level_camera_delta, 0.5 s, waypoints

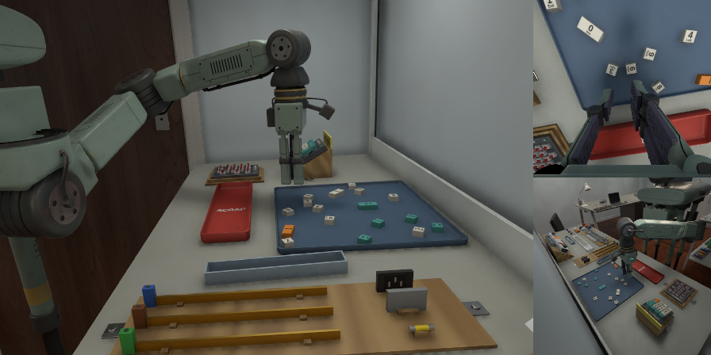R 43 219 747, 0 100 0, -20 0 -98, 25. Base. Camera 288, -2 29 96, 100 6 0

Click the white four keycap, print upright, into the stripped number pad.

R548513403500509500500 B500500500
